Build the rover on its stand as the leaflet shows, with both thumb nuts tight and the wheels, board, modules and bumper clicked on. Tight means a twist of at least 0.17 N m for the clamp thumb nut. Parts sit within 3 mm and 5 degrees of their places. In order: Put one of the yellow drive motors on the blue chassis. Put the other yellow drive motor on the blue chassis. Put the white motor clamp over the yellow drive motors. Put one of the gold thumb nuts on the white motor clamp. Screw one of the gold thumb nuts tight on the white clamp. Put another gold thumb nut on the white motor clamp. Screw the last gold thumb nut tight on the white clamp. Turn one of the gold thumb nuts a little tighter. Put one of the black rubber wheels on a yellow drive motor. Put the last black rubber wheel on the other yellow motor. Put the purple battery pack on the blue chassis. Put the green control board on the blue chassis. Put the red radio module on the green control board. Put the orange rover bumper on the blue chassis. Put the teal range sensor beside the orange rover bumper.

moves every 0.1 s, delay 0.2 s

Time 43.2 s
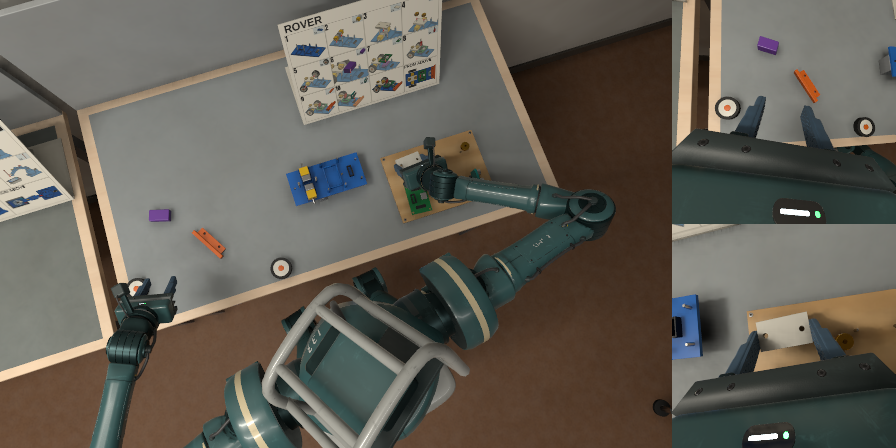C580 R551790345479583552592500538067e629718293 L399761262496579562600500508050e399709153

R451477489
R449478489500501500500
R448482488499501500500
R447485488500502500500e442504539
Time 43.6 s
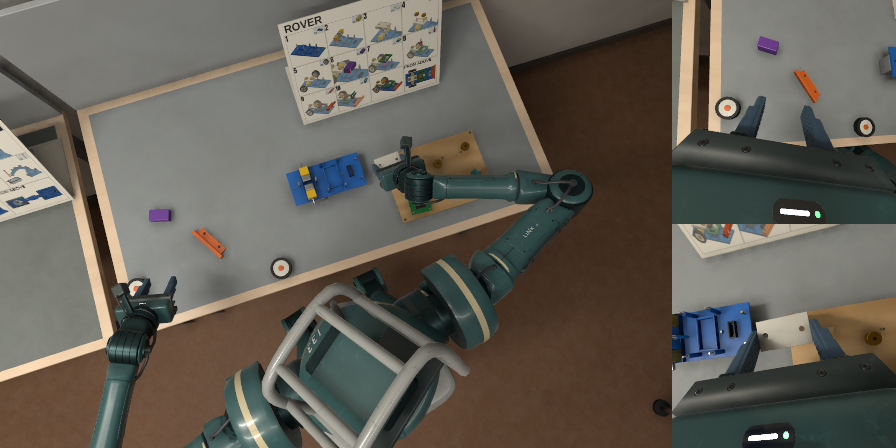C580 R533779341480582553593500536067e618721306 L399761262496579561600500508050e399709153

R446489488500502500500e438503534
R445493488500502500500
R445496488
R446499488500501500500
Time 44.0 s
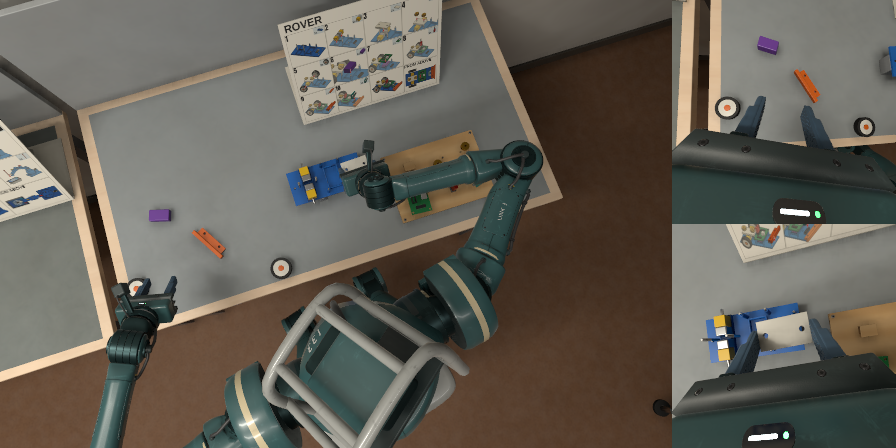C580 R511772336481583553594500534067e594724323 L399761262496579561600500508050e399709153

R453504489500501500500
R462509491
R477516495
R490519498
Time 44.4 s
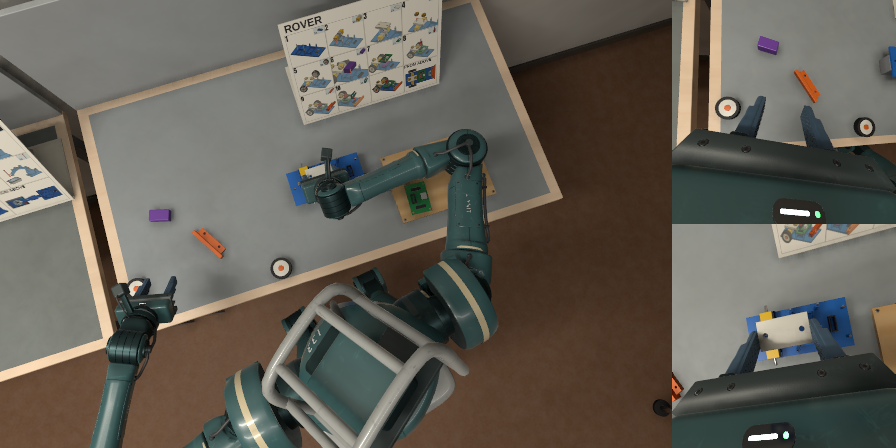C580 R488772331483583553595500531067e568727329 L399761262496579561600500508050e399709153

R497514499
hold
R500500499500501500500
hold
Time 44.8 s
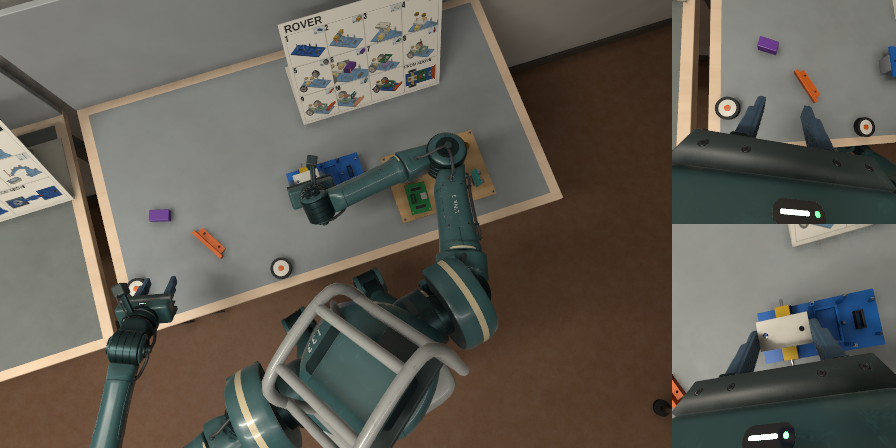C580 R482778330483583553595500531067e561731328 L399761262496579561600500508050e399709153

hold
R500503502e500498500
R500505503501500500500e500499500
Re501500500
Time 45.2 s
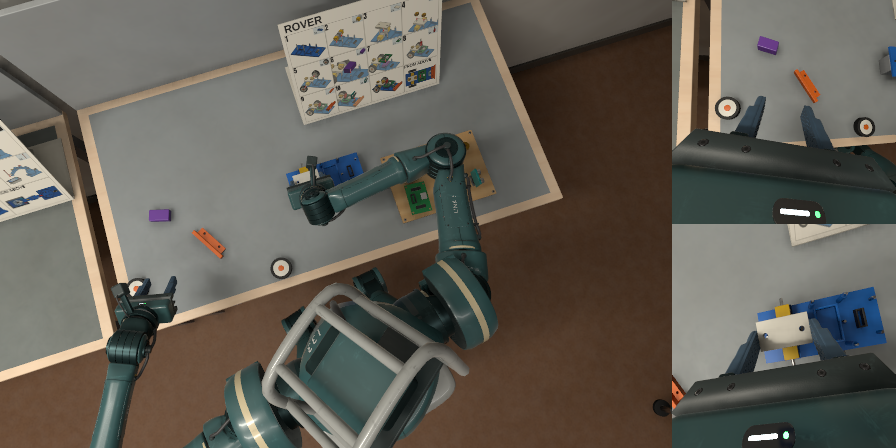C580 R482778329483583553595500530067e561731328 L399761262496579562600500508050e399709153

hold
hold
hold
R500503499500500501500
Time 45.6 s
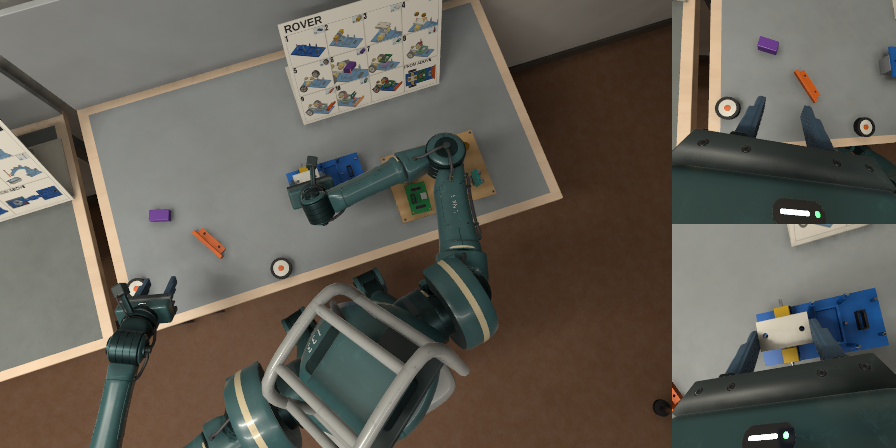C580 R482780330483582554595500531067e561731328 L399761262496579562600500508050e399708153

R500505499
R500507499
R500507500
R500507500
R500507500
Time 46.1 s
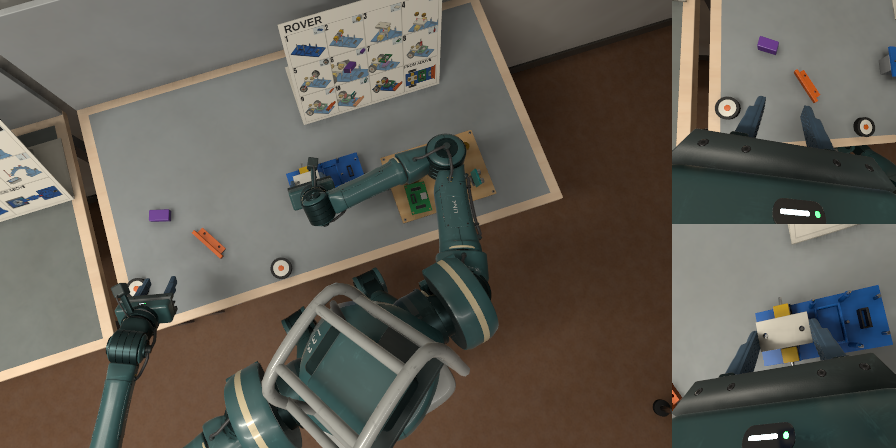C580 R482782330482582554595500531067e561732328 L399761262496579562600500508050e399709153

R500507500
R500507500
hold
hold
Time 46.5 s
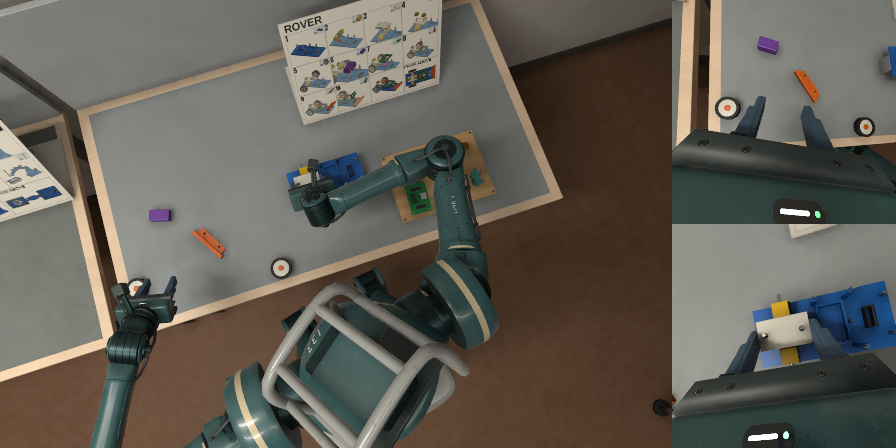C580 R482785330482582554595500531067e561734328 L399761262496579562600500508050e399709153

R500501500500500500511
hold
hold
hold
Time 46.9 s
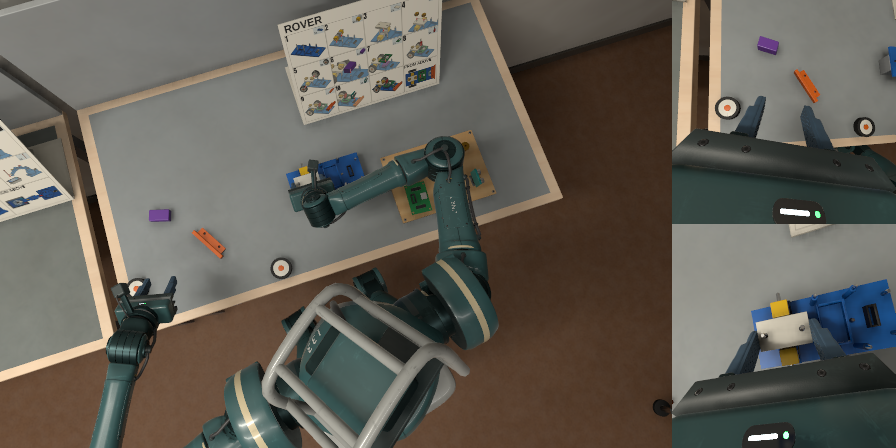C580 R482786330482582554595500530074e561734327 L399761262496579562600500508050e399709153

hold
hold
R501489497
R503478493500499500468
R508473493500498499500
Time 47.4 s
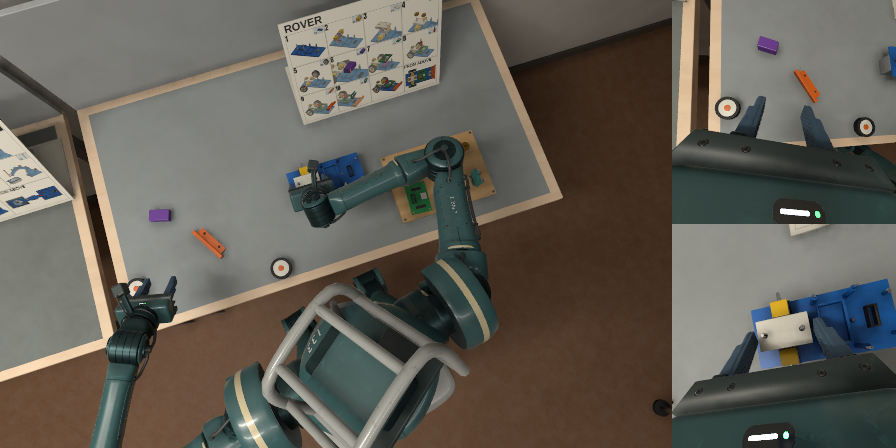C580 R482786330482582554595500530078e561734327 L399761262496579562600500508050e399709153

R514475495499495496500
R524482502498490492500
R535492508498484488500e537482500
R545497513497479486500e552480496
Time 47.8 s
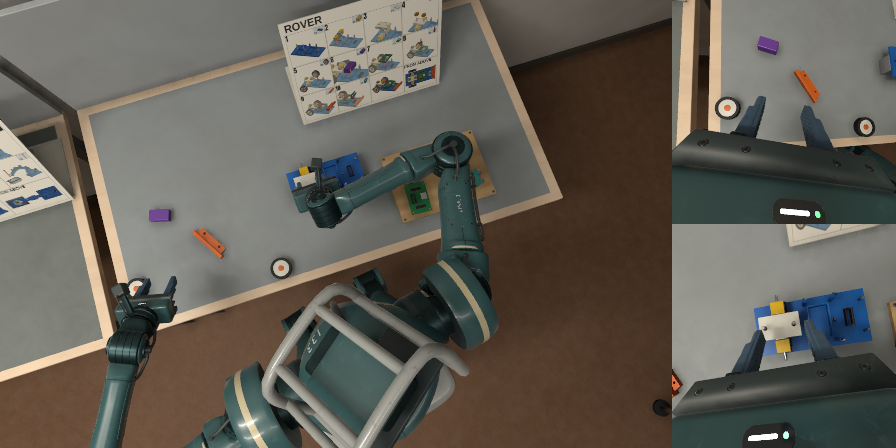C580 R486775327482583552593497536051e564729328 L399761262496579562600500508050e399708153

R551497516497476485500
R553498516496474485500
R553498516496473485500
R554499516496472486500
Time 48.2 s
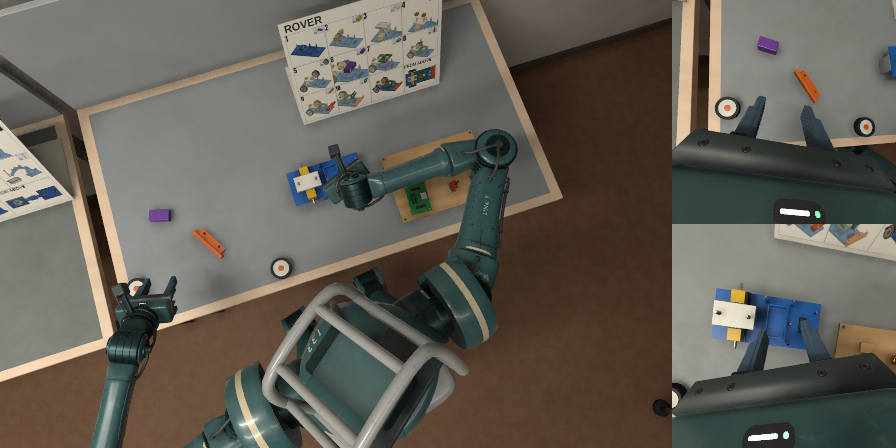C580 R506773333485588544575481563046e584722327 L399761262496579562600500508050e399709153

R554501516495472487500
R554503516495472488500
R553504516495471489500
R553506516495471489500
